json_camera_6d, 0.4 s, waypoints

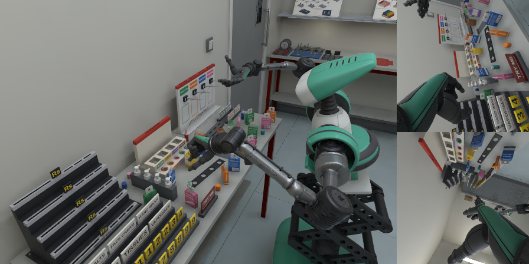R 115 -283 1328, -69 -32 -65, -25 95 -21, 96, tips 15 -12 123, 21 106 124, 4 106 125, -13 107 122, -28 104 102. L -24 106 1009, -67 65 34, 4 49 -87, 24, tips 15 -20 124, 15 -74 126, 6 -43 74, -10 -40 66, -22 -39 59. Base. Camera 1675, -3 -86 -51
{"right": {"position": [0.115, -0.283, 1.328], "rotation": [-0.683, -0.017, 0.730, -0.247, 0.946, -0.210], "gripper": 0.096, "thumb": [0.015, -0.012, 0.123], "index": [0.021, 0.106, 0.124], "middle": [0.004, 0.106, 0.125], "ring": [-0.013, 0.107, 0.122], "little": [-0.028, 0.104, 0.102]}, "left": {"position": [-0.024, 0.106, 1.009], "rotation": [0.737, 0.572, 0.360, 0.040, 0.495, -0.868], "gripper": 0.024, "thumb": [0.015, -0.020, 0.124], "index": [0.015, -0.074, 0.126], "middle": [0.006, -0.043, 0.074], "ring": [-0.010, -0.040, 0.066], "little": [-0.022, -0.039, 0.059]}, "base": [0.000, 0.000, 0.000]}

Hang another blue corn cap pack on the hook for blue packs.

{"right": {"position": [0.153, -0.146, 1.276], "rotation": [-0.907, -0.378, 0.188, -0.296, 0.887, 0.354], "gripper": 0.096, "thumb": [0.015, -0.012, 0.123], "index": [0.021, 0.106, 0.124], "middle": [0.004, 0.106, 0.125], "ring": [-0.013, 0.107, 0.122], "little": [-0.028, 0.104, 0.102]}, "left": {"position": [-0.024, 0.106, 1.009], "rotation": [0.737, 0.572, 0.360, 0.040, 0.495, -0.868], "gripper": 0.024, "thumb": [0.015, -0.020, 0.124], "index": [0.015, -0.074, 0.125], "middle": [0.006, -0.044, 0.074], "ring": [-0.010, -0.040, 0.066], "little": [-0.021, -0.039, 0.059]}, "base": [0.000, 0.000, 0.000]}
